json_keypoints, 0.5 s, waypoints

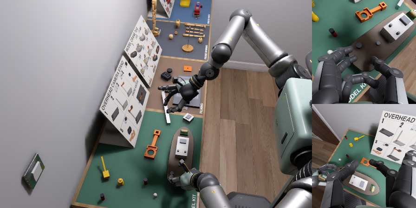R 575 -92 324, 64 30 -70, 42 -91 0, 24, tips 0 -22 144, 23 99 132, 0 20 146, -23 102 129. L 480 96 90, 41 -49 -77, -69 -72 8, 29, tips 0 24 144, 23 -35 146, 0 -23 146, -23 22 98. Base. Camera 490 734 1188, 11 -69 -72, -98 -17 1
{"right": {"points": [497.6, -128.1, 408.9, 565.6, -72.3, 324.3, 584.4, -112.6, 324.5], "thumb": [0.0, -21.8, 144.4], "index": [23.0, 99.2, 132.2], "middle": [0.0, 20.3, 146.3], "ring": [-23.0, 102.4, 129.0]}, "left": {"points": [430.3, 154.8, 182.5, 462.8, 78.5, 92.3, 496.9, 113.9, 88.3], "thumb": [0.0, 23.8, 143.7], "index": [23.0, -34.8, 146.4], "middle": [0.0, -23.2, 146.4], "ring": [-23.0, 21.7, 97.6]}, "base": [0.0, 0.0, 0.000]}

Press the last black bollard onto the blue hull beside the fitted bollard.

{"right": {"points": [495.6, -128.5, 409.7, 563.8, -72.6, 325.3, 582.4, -112.8, 325.4], "thumb": [0.0, -22.2, 144.8], "index": [23.0, 102.6, 128.9], "middle": [0.0, 20.4, 146.2], "ring": [-23.0, 101.8, 129.7]}, "left": {"points": [425.3, 151.8, 186.4, 458.0, 76.2, 95.6, 493.1, 112.5, 92.0], "thumb": [0.0, 25.6, 144.9], "index": [23.0, -35.3, 146.4], "middle": [0.0, -23.1, 146.5], "ring": [-23.0, 21.8, 97.4]}, "base": [-0.2, 0.0, 0.000]}
